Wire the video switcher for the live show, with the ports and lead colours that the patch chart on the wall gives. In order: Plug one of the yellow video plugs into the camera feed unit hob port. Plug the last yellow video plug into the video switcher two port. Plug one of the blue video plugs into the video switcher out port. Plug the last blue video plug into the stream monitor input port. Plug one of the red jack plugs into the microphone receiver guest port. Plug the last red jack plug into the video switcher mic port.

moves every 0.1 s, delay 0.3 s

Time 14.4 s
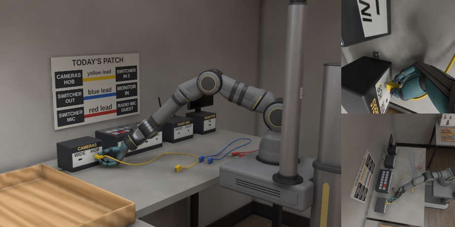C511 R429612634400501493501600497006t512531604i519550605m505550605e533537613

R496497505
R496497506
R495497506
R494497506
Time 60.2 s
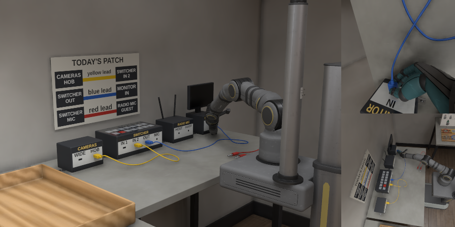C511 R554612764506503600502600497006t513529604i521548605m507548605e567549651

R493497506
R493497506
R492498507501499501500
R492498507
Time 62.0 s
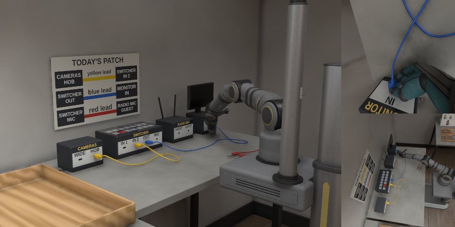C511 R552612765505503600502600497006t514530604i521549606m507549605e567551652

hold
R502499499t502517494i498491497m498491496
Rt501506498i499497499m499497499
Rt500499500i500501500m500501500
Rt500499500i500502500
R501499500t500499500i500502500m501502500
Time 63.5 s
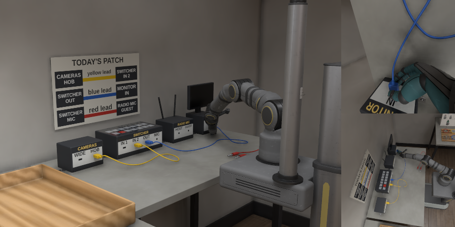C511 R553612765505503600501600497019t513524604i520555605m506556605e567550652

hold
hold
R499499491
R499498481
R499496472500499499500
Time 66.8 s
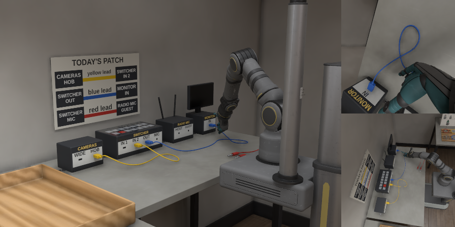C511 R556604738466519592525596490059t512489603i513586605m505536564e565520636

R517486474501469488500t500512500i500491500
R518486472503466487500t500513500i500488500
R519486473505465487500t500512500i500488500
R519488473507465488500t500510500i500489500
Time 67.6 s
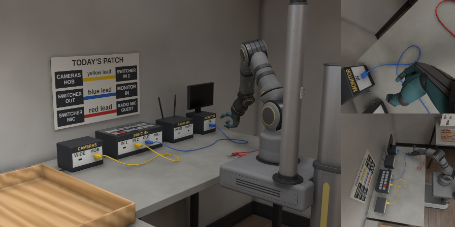C511 R562598725430527567545589511019t513517605i513562606m505536562e574511630

R517493476515464491500t500501500i500499500m500501500
R517494476517464492500t500503499i500496499m500501500
R516494476518464493500t499499501i499503501m500500501
R515496476519464493500
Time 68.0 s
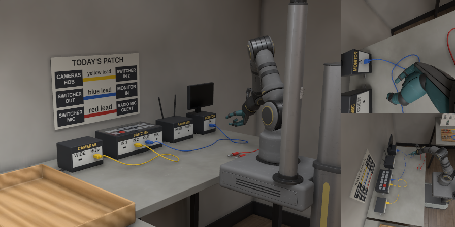C511 R567595716413530539545580539014t513520604i513558605m505536562e580509628

R514497477519464493500
R512498476520464493500i500501500
R511499476521464494500
R509500476521464494500
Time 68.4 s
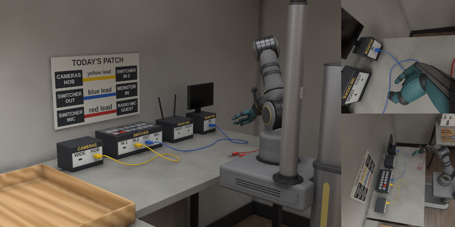C511 R572593707406534510531567568013t512521605i513557606m505537563e585509630

R508501476522464494500
R505502475522465494500
R503504475523465494500
R500507474523466494500
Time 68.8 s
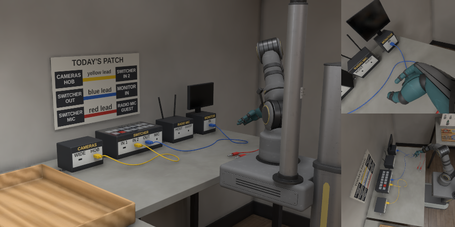C511 R576593699411542482505548588014t512521605i513558606m505537563e589511632

R498509473524466494500
R494513472524467494500
R490518471524469494500e495501501
R486527473522472493500
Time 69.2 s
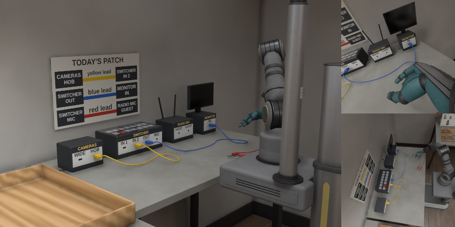C511 R577595690425555463473526593014t512521605i513558606m505537563e591512634

R484534475519477493500
R486536481513484495500
R489534487
R493524493
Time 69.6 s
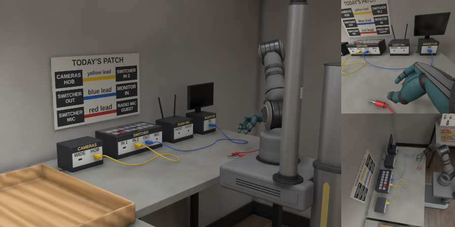C511 R575602680446572456441504581014t512521605i513558606m505537563e590513635

R496514497
hold
hold
hold
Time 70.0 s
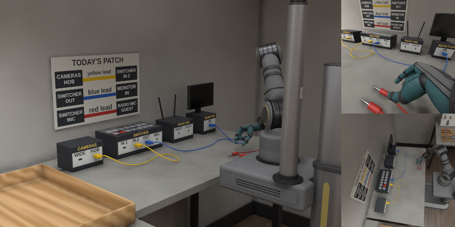C511 R572612676453577457433500574014t512521605i513558606m505537563e589516638

hold
R498506498500503499500
R496513497500505499500
R494517495500506500500
R493518495500505500500
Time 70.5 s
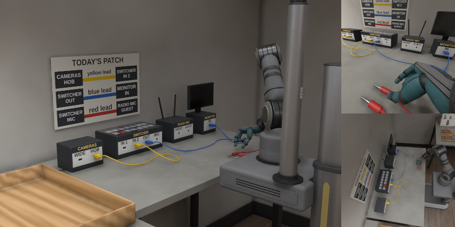C511 R572613676453577457433500574014t512521605i513558606m505537563e589516638

R493516495
R494514495
R496510497
hold
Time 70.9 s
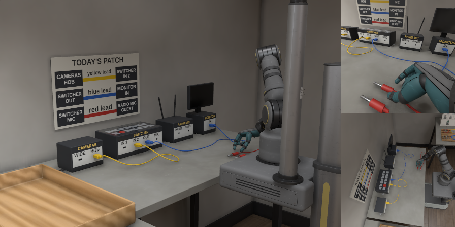C511 R570618674451577460437500578014t512521605i513558606m505537563e589518639

hold
Rt500504500i500496500
Rt499506500i500494500
Ri500494500
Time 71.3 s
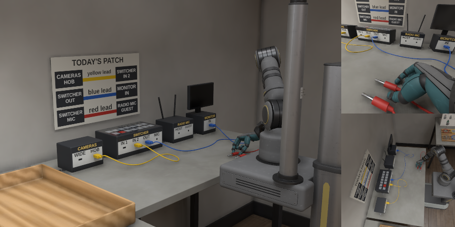C511 R569621673450577461438500578014t513521605i513558606m505537563e589519640

Rt499506499i500493499
Rt499506499i500492499
hold
Rt499501500i500498500
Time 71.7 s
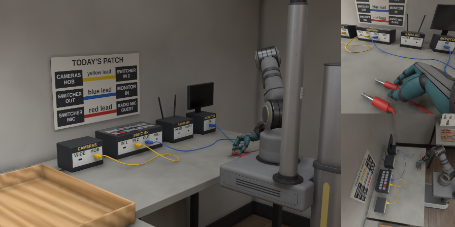C511 R569621673450577461438500578006t514526605i513553606m505537563e589519640

Rt500509497i502491496m500500498
Rt501517493i503483492m500500497
Rt502522490i504478489
Rt501522491i503480491m500500497
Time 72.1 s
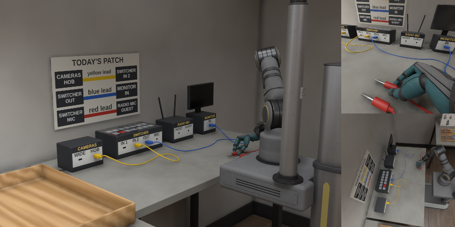C511 R569621673450577461438500578003t514528605i513550606m505537562e589519640

hold
Rt501521491m500500497
Ri502480491
hold
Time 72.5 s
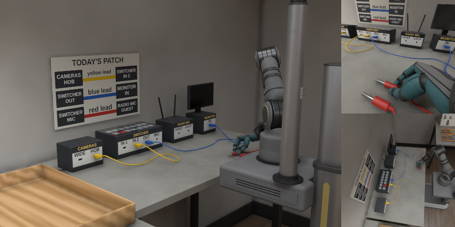C511 R569621673450577461438500578001t514529604i515549605m505537559e589519640

Rm500500497
hold
R499499500
R499490500m500501498
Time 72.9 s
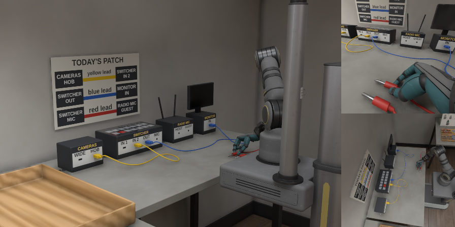C511 R569621673450577461438500578001t514529604i513549605m505537556e589519640

R499479501
R498464505498504499500t501514495i502485494
R495455511497508497500t501508497i502491497m500500499
R490455521494516493500t501509497i502490497
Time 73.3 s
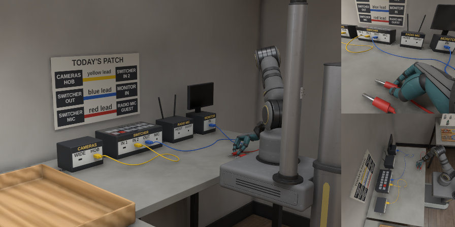C511 R568620673450577461438500578001t514529604i513550605m505537554e589518640

R485462529492523490500t501512496i502488496
R482472535492529488500t501515495i502485494
R481482537494533486500t501509497i501491497
R480490537496536486500t502512496i502489496
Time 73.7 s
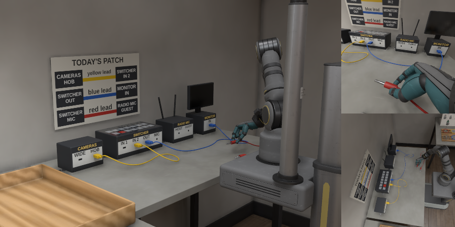C511 R566606678450578463449508586002t513528604i514550605m505538553e586508628

R479497536498537486500t502514495i502487495
R479502535500538488500t502516494i503485494
R478505534502538489500t502518493i503483493
R477509533504539491500t502520492i503481492
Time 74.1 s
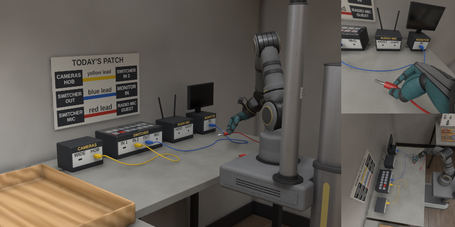C511 R561602689451583474480519596002t514528604i513550605m505538552e583505622

R476512533506538494500t502521492i503480491
R475514534510537497500e475514513
R474516533512534500500t504520491i499480490e485517521
R472516534515531504500
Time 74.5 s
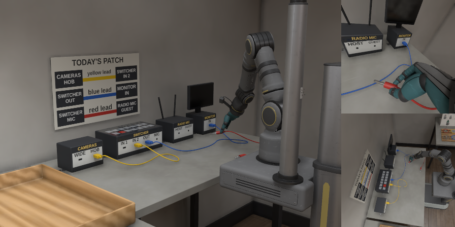C511 R554604702454589497527517595001t513529604i518549605m505538552e573506620

R469514534516527508500t507520491
R465512537517521510500
R462511538516516510500
R464508535511510507500
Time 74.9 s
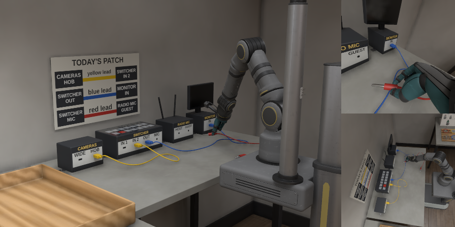C511 R547609712457588522555507583001t511530603i516549605m505538552e569510625

R469506529507506504500
R479503519503503502500t507521491
hold
hold
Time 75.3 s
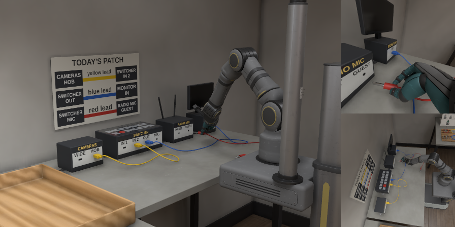C511 R536611724454579542568501573001t513529604i516549605m505538552e564519633

Rt504515495i500486494
Rt502509497i499492497
hold
Rt500509497
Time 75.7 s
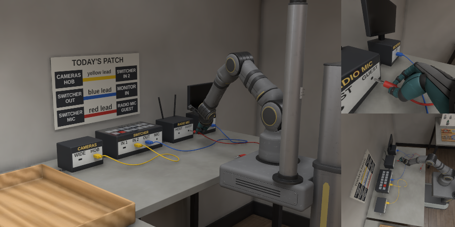C511 R532612727454577544570500572002t517529604i515549605m505538552e562523636

Rt499509497
hold
R501500501
hold
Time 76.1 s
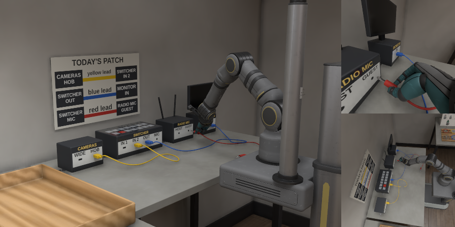C511 R532612727454577544570500572002t518529604i513550605m505538552e561523636

hold
R501500501500495500500
R501499501500490499500t498509497
R502499501499487499500
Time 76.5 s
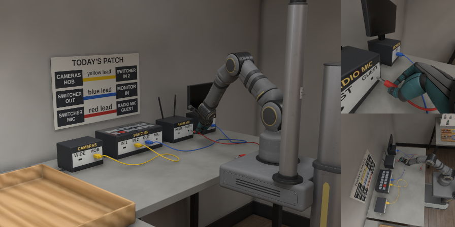C511 R532612728454577544570500572002t517529604i513550605m505538552e562523636

R502499501499487499500
hold
hold
hold
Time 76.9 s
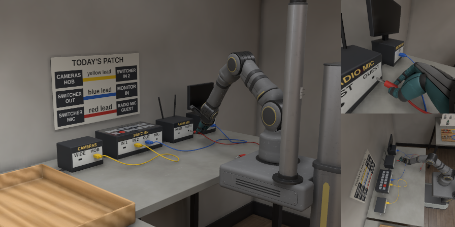C511 R532612728450578538561500579002t516529604i513550605m505538552e564522637

hold
R500499500500499500500
hold
hold
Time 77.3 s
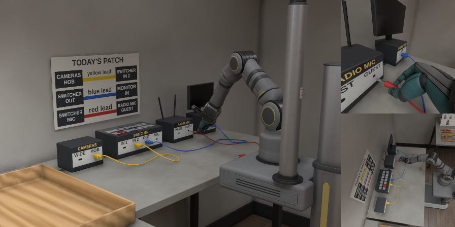C511 R532612728449578536558500582002t515529604i513550605m505538552e565522637

hold
R500500501499502500500
R499499501499505500500
R497499501499507499500
R497498501499507499500
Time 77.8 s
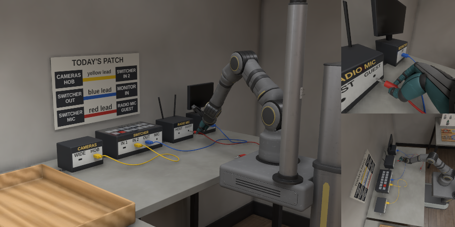C511 R532612728449578536557500582002t515529604i513550605m505538552e566522637

R496499502t499508498i502490497
R496499503500503499500
R495500504
R495500505500501500500
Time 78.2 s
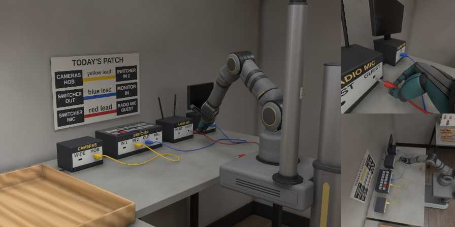C511 R532611728451579538562501579002t515529604i513550605m505538552e562522636

R495500505
R495499505
Rt502511496
Rt503513495i501488495
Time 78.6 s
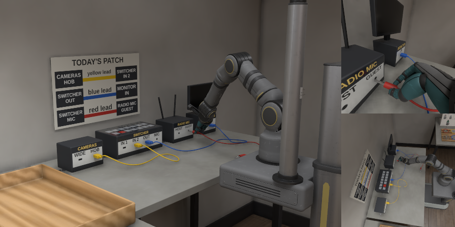C511 R530611729453579539564500577003t514528604i514549605m505538552e560524636

Rt505515494i502486494
Rt505517494i503483493
Rt505519493i503482492
Rt506521492i504480491
